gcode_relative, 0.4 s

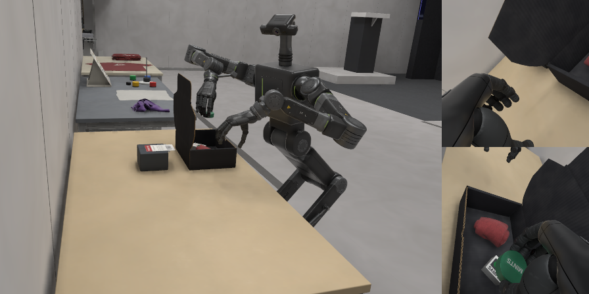R 395 -55 178, 2 2 -100, 70 72 3, 43, tips 15 18 124, 22 76 125, 4 76 125, -12 70 122, -28 90 109. L 500 288 153, 18 -10 -98, -85 49 -21, 60, tips 15 -9 124, 21 -85 126, 4 -84 125, -12 -85 121, -27 -86 110. Base. Camera 1296 1472 594, -51 -80 -31, -85 52 5

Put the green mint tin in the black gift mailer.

T1 G91 G1 X7.2 Y45.6 Z-63.3 A0.0 B0.0 C0.0 S28.6
T1 M100 (thumb) 1.2 0.3 -0.2
T2 G91 G1 X0.1 Y0.4 Z-0.2 A0.0 B0.0 C0.0 S60.0
